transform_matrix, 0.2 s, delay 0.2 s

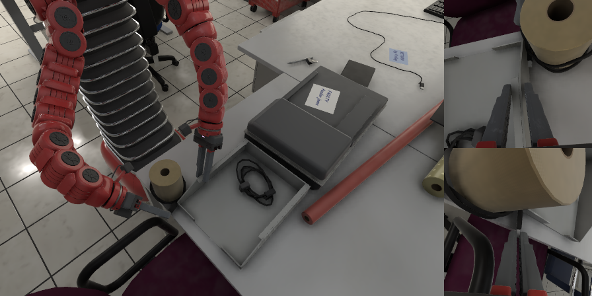R 664 -253 18, 51 51 -69, 72 19 67, 3. L 664 -106 64, 27 -45 -85, -96 -4 -29, 19. Camera 981 -352 730, -42 43 -80, 69 72 2
right matrix: -0.470 0.720 0.511 0.664 0.839 0.185 0.511 -0.253 0.274 0.669 -0.691 0.018; gripper: 0.003
left matrix: -0.101 -0.956 0.274 0.664 -0.891 -0.036 -0.453 -0.106 0.443 -0.290 -0.849 0.064; gripper: 0.019

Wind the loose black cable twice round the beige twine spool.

right matrix: -0.469 0.719 0.513 0.667 0.840 0.185 0.510 -0.252 0.272 0.670 -0.691 0.017; gripper: 0.000
left matrix: -0.106 -0.955 0.276 0.663 -0.891 -0.033 -0.453 -0.106 0.442 -0.294 -0.848 0.063; gripper: 0.014
